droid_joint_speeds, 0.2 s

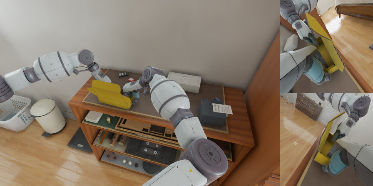R joints 101 40 -70 82 106 -67 -53, 803 -107 34, 2 8 -100, 5 100 8, 0, tips 21 44 152, 25 68 154, 9 56 76. L joints 111 32 -79 78 99 -77 -49, 810 83 47, 1 21 -98, 4 98 21, 7, tips 21 -38 153, 24 -77 154, 9 -54 85. Torso joints 390. Base. Camera 193 -401 715, 69 26 -68, 31 -95 -5

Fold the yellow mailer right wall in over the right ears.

[0.00, 0.00, 0.00, 0.00, 0.00, 0.00, 0.00, 1.00, 0.000, 0.000, 0.000, 0.000, 0.000, 0.000, 0.000, 0.000, 0.000, -0.09, 0.08, 0.11, 0.01, 0.12, 0.08, -0.12, 1.00, 0.004, -0.006, -0.001, 0.004, 0.017, -0.004, 0.000, 0.000, -0.006, 0.000, 0.000, 0.000, 0.00]
